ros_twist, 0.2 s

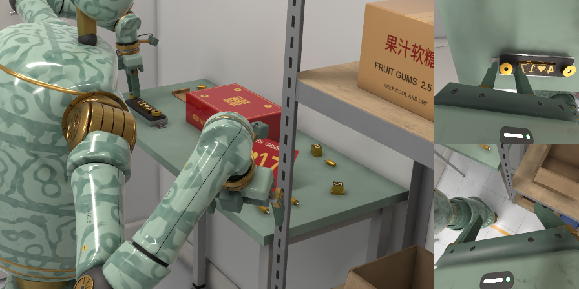R 324 -387 980, 32 43 -84, 80 -60 0, 110. L 332 606 856, 11 1 -99, 8 -100 -1, 37. Base. Camera -57 -1398 1581, 28 87 -40, 95 -30 2

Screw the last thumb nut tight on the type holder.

right_twist: {linear: {x: 0.000, y: 0.000, z: 0.000}, angular: {x: 0.00, y: 0.00, z: 0.00}}
right_gripper: {position: 0.110}
left_twist: {linear: {x: 0.003, y: -0.003, z: -0.001}, angular: {x: -0.06, y: 0.39, z: 0.24}}
left_gripper: {position: 0.037}
cmd_vel: {linear: {x: 0.000, y: 0.000}, angular: {z: 0.00}}
